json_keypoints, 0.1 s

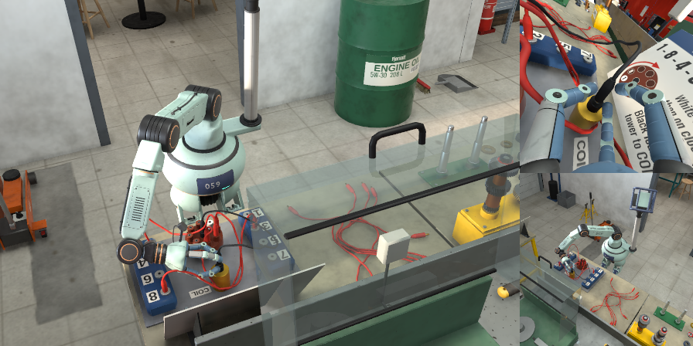R 538 -151 124, 33 91 -25, 94 -34 0, 30, tips 0 -24 147, 20 12 147, -19 13 147. Base. Camera 1617 -423 1280, -74 29 -60, 38 92 -3
{"arm": {"points": [499.0, -260.5, 153.4, 514.7, -142.7, 123.4, 562.0, -159.7, 123.6], "thumb": [0.0, -23.9, 146.7], "index": [19.7, 11.7, 146.9], "middle": [-18.6, 12.8, 146.6]}, "base": [0.0, 0.0, 0.000]}

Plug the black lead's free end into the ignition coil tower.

{"arm": {"points": [500.4, -257.1, 164.1, 513.6, -141.4, 124.6, 564.0, -159.5, 124.7], "thumb": [0.0, -24.6, 146.7], "index": [21.5, 12.6, 147.4], "middle": [-22.0, 12.4, 146.9]}, "base": [-0.1, 0.0, 0.000]}
